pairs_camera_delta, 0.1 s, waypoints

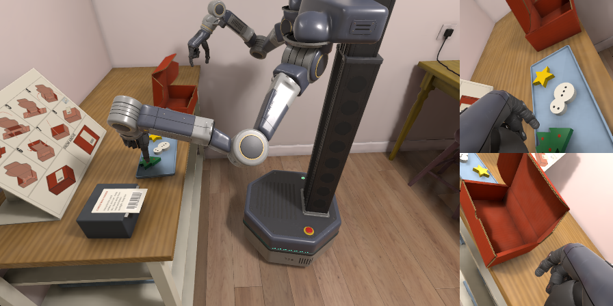R -143 -428 1180, 3 77 64, -87 34 -37, 39, tips 15 10 125, 15 84 126, 6 44 74, -10 41 66, -22 39 60. L -268 0 798, 2 77 63, 38 58 -72, 25, tips 15 -19 124, 15 -74 125, 6 -44 72, -10 -40 64, -21 -39 58. Base. Camera 1310, -2 -78 -63

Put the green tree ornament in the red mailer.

R: position x=+0 y=+0 z=+0 grip=-1 thumb thumb_x=+0 thumb_y=+0 thumb_z=+0 index index_x=+0 index_y=+0 index_z=+0 middle middle_x=+0 middle_y=+0 middle_z=-1 ring ring_x=+0 ring_y=+0 ring_z=+0 little little_x=+0 little_y=+0 little_z=+0 | L: position x=+2 y=+11 z=+16 rotation rx=+0.1 ry=-0.4 rz=+0.1 grip=+6 thumb thumb_x=+0 thumb_y=+4 thumb_z=+0 index index_x=+0 index_y=-4 index_z=+0 middle middle_x=+0 middle_y=+0 middle_z=+2 ring ring_x=+0 ring_y=+0 ring_z=+2 little little_x=+1 little_y=+1 little_z=+1 | base forward=+0 left=+0 turn_left=+0.0
